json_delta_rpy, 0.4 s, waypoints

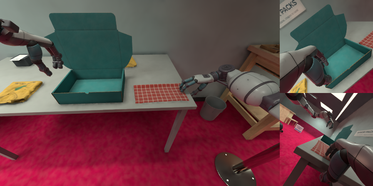R 774 -377 0, 1 53 -85, 3 85 53, 73, tips 21 11 153, 30 104 154, 6 105 154. L 712 336 248, 1 0 -100, -98 18 -1, 39, tips 21 -28 154, 30 -88 155, 6 -88 154. Base. Head -5 42. Camera 248 -7 489, 74 -7 -67, -9 -100 0

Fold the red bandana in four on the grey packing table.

{"right": {"position": {"x": 0.0, "y": 0.6, "z": -3.9}, "thumb": {"thumb_x": 0.1, "thumb_y": -0.3, "thumb_z": 0.0}, "index": {"index_x": 0.0, "index_y": 0.2, "index_z": 0.0}, "middle": {"middle_x": 0.0, "middle_y": 0.2, "middle_z": 0.0}}, "left": {"position": {"x": -0.2, "y": -0.3, "z": -0.2}, "thumb": {"thumb_x": 0.1, "thumb_y": 0.0, "thumb_z": 0.1}, "index": {"index_x": 0.0, "index_y": 0.3, "index_z": 0.0}, "middle": {"middle_x": 0.0, "middle_y": 0.3, "middle_z": -0.1}}, "base": {"forward": -0.1, "left": 0.1, "turn_left": 0.0}, "head": {"pan": -0.1, "tilt": -0.1}}
